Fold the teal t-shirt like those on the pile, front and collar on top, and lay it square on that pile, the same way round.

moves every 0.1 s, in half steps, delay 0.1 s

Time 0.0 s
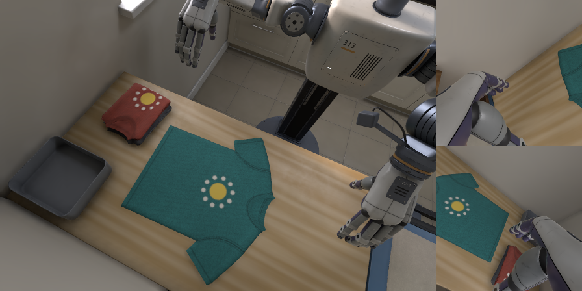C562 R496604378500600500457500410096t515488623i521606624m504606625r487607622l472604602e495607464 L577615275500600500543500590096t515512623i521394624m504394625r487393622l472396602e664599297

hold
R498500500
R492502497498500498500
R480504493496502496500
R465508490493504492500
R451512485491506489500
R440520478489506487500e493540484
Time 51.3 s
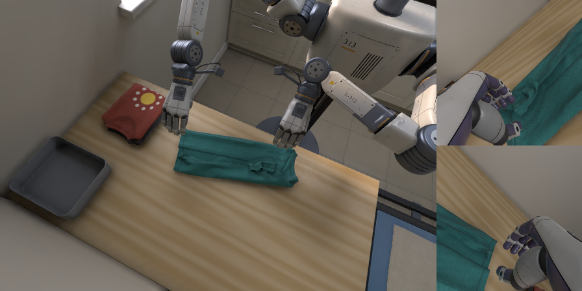C562 R482655348496598480482479404028t515525624i521568625m504569625r488569621l473571609e503565445 L560656340495599489541512590039t515480624i521425625m504426625r488426622l472422610e630608308

L476504476512484497500m500485500r500484500e494486504
L472508470514482495500i500494500l500495498e492504505
L472512466516480495500e492512505
L472516464518478495500e492506505
L474520466518478495500e492506505
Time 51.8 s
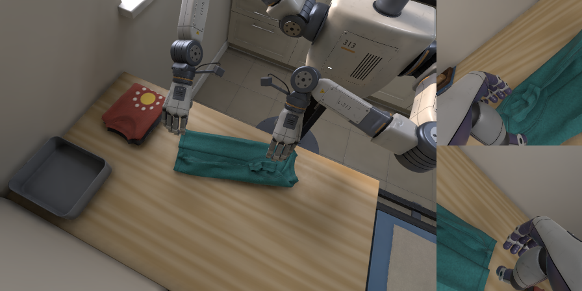C562 R482656348496598480482479404028t515525624i521568625m504569625r488569621l473571609e503565445 L553658333500600502526499597070t515496624i521411625m504411625r487410622l473412610e628608310

L476526468516484495500e494516504
L478534467514492497500e498520500
L480542469514498497500
R500498498 L484544475514500499500
L491546487510500499500
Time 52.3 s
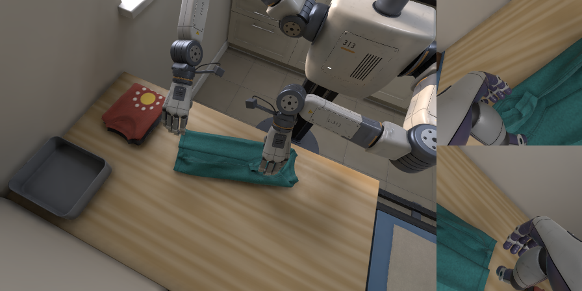C562 R482655348496598480482479404028t515525624i521568625m504569625r488569621l473571609e503565445 L548667326503599515519484597070t515496624i521411625m504411625r487410622l473412609e628613310

L496542496
L498532502
L500522504
L503512508
L503506512
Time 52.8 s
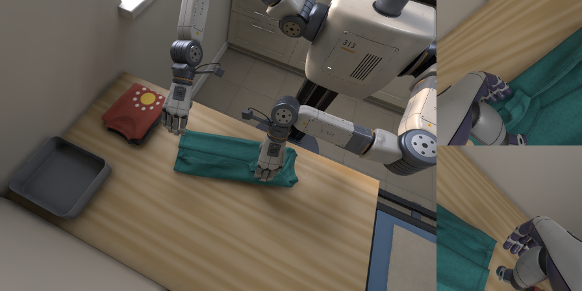C562 R482656348496598480482479404028t515525624i521568625m504569625r488569621l473571609e503565445 L547675326503599517519483597070t515496624i521411625m504411625r487410622l473412609e628618310

L503504520
L506506528
L506506534
L506504536
L507504538
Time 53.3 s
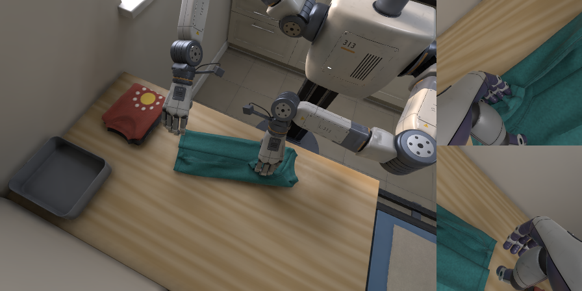C562 R482656348496598480482479404028t515525624i521568625m504569625r488569621l473571609e503565445 L549676333503599517519483597070t515496624i521411625m504411625r487410622l473412609e626620312

L509504540e490500507
L509504540e490498507
L509502538
L509502538
L511500539
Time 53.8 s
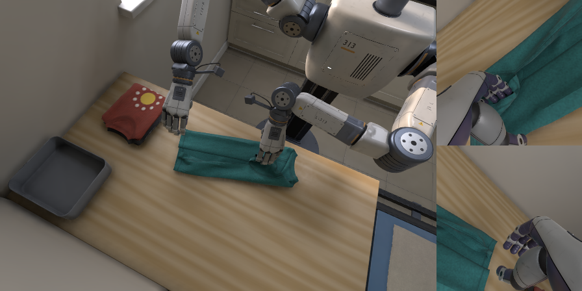C562 R482655348496598480482479404028t515525624i521568625m504569625r488569621l473571609e503565445 L551677343503599517519483597070t515496624i521411625m504411625r487410622l473412609e624620314

L511500543
L511500543
L509500540
L508498534
L506490526498500500500e487484509
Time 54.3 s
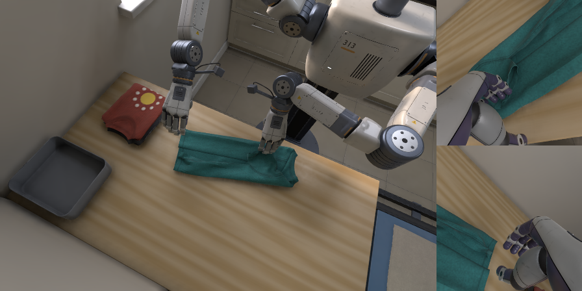C562 R482656348496598480482479404028t515525624i521568625m504569625r488569621l473571609e503565445 L553676353503599517519483597070t515496624i521411625m504411625r487410622l473412609e620622316

L503480518494500500500e486468507
L503466512490500501500e485464509
L503456510490500501500e487468509
L501452508492502503500e490470507
L500456504492502503500e492466505
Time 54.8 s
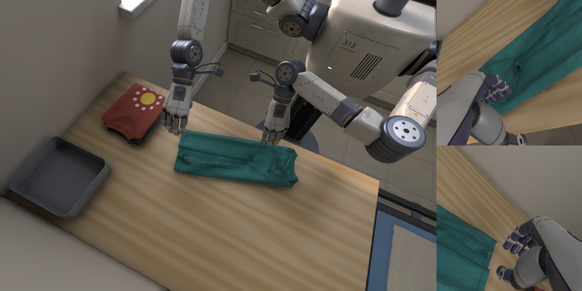C562 R482655348496598480482479404028t515525624i521568625m504569625r488569621l473571609e503565445 L554668356502600510519490598070t515496624i521411625m504411625r487410622l473412609e617614318

L500458500492504501500e494458504
L500460498492506501500e500444502
L500460496494508502500e502448502
L500464496494506502500e506446502
L498462494494506500500e504446504
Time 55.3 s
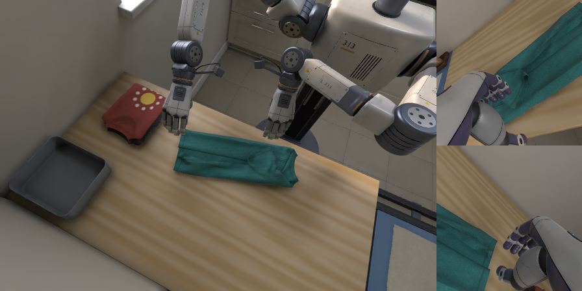C562 R482656348496598480482479404028t515525624i521568625m504569625r488569621l473571609e503565445 L554658356500600504524496597070t515496624i521411625m504411625r487410622l473412609e617604319

L499470492494506500500e506454504
L498476494496504500500e506474500
L500486494498502500500
L498492496
L500498498
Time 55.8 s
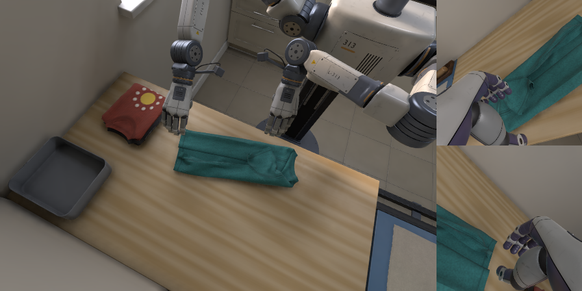C562 R482655348496598480482479404028t515525624i521568625m504569625r488569621l473571609e503565445 L554652354500600500527500596070t515496624i521411625m504411625r487410622l473412609e618595319

hold
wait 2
R500496498498500500500 L500500500
R498492496494500498500
R495486492490502499500
R493482488486504499500
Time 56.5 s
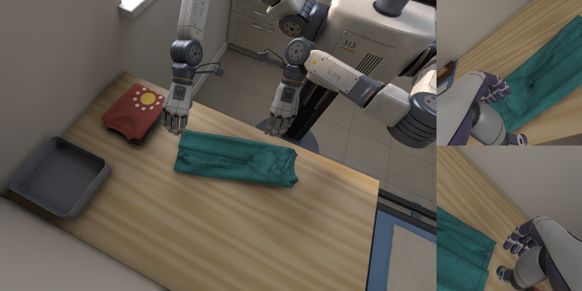C562 R482655347496597478482478404028t515525624i521568625m504569625r488569621l473571609e503566446 L554652354500600500527500596070t515496624i521411625m504411625r487410622l473412609e618595319

R491474485482506497500
R489470483478506495500
R487466483474508496500
R485464481472510496500e487554541
R485460481472512496500e487562541
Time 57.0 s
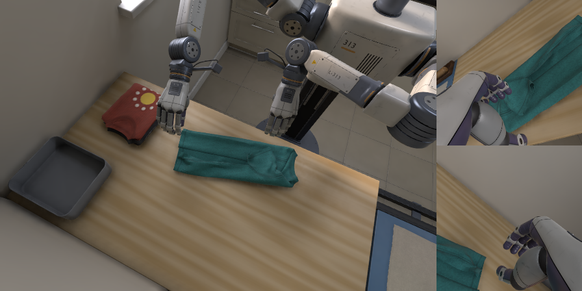C562 R479647343497591459475460412028t515525624i521568625m504569625r488569621l473571609e500576455 L554652354500600500527500596070t515496624i521411625m504411625r487410622l473412609e618595319

R485458479470512494500e485574539
R485460479472512494500e484580535
R487464479473512492500e484590525
R492468476475510488500e485596517
R502470472477508486500e486598507
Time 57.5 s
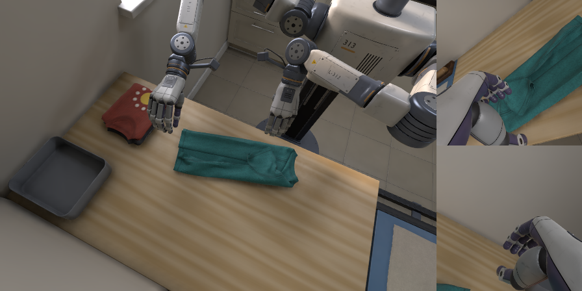C562 R475637337497580440465443426028t515525624i521568625m504569625r488569621l473571609e497591462 L554652354500600500527500596070t515496624i521411625m504411625r487410622l473412609e618595319

R510470469479506487500e488596497
R512458471485506491500e491586487
R501438486498512500500
R487422511515518511500
R478430534527522518500
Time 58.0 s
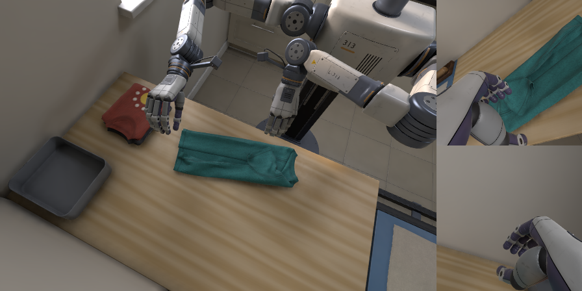C562 R476624331496572431454438437028t515525624i521568625m504569625r488569621l473571609e494612462 L553652354500600500527500596070t515496624i521411625m504411625r487410622l473412609e618595319

R479472546539516517500
R483526541547504511500
R492564533550492503500
R508578526548480499500e495540478
R522570525546472497500e494536476
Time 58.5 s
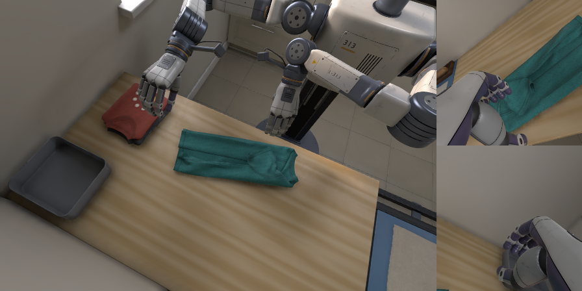C562 R472625341485590458455456422028t515525624i521568625m504569625r488569621l473571609e493615460 L554652354500600500527500596070t515496624i521411625m504411625r487410622l473412609e618595319

R530558524540466495500e497534478
R536548522534462496500
R535542518530462496500
R535532516526464496500
R533522512520466497500
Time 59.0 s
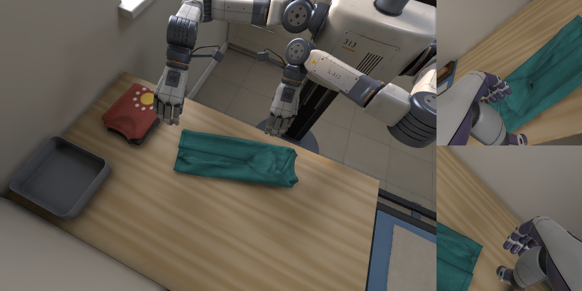C562 R479640347495599488481487403028t515525624i521568625m504569625r488569621l473571609e492623454 L554652354500600500527500596070t515496624i521411625m504411625r487410622l473412609e618595319

R529516512514470497500
R523512511510474497500
R515508507508482497500
R510506503504490498500
R506502502502496498500
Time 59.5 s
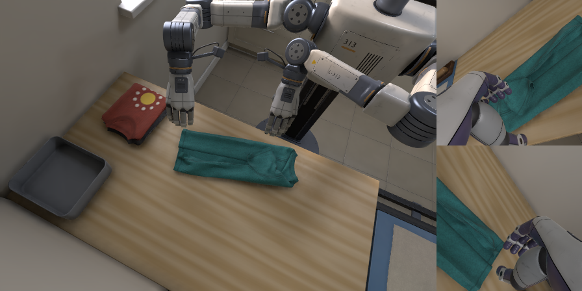C562 R486644351500600500506500400028t515525624i521568625m504569625r488569621l473571609e492626450 L554652354500600500527500596070t515496624i521411625m504411625r487410622l473412609e618595319

hold
hold
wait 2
R502500498 L504500498 B500499500
R508500495 L510500495 B500496500
R516500493 L514500493 B500492500
